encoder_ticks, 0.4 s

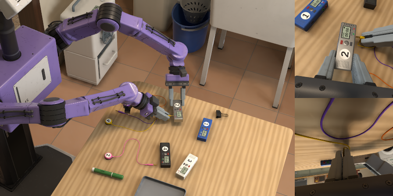R joints 103 -18 62 63 56 47 -120, 583 246 28, 63 39 -67, -53 85 0, 6. L joints 131 5 -28 87 90 -74 78, 595 327 40, 34 -55 -77, -85 -53 0, 37. Torso joints 616. Camera 1136 -936 1530, -32 60 -73, 87 49 2
3219,1839,2754,2763,2684,2578,681,6,3537,2101,1735,3036,3075,1201,2933,37,616

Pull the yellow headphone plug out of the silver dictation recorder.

3231,1839,2753,2796,2612,2645,876,0,3523,2107,1739,3033,3077,1209,2920,27,616
